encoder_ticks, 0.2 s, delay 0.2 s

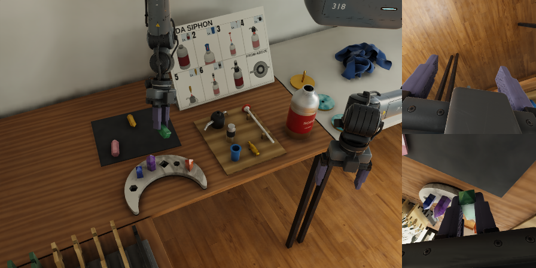R joints 10 101 -97 107 31 -4 34, 208 -577 857, 57 2 -82, -65 62 -44, 21. L joints 23 -4 -51 93 37 -109 15, 448 -44 940, 12 -3 -99, -1 -100 3, 94. Torso joints 502. Base. Camera 1109 -351 1781, -69 -7 -72, -10 99 0
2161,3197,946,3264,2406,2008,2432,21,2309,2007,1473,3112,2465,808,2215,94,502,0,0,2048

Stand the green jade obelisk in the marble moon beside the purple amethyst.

2155,3198,978,3333,2451,1871,2091,9,2309,2007,1473,3112,2465,808,2215,94,502,0,0,2048
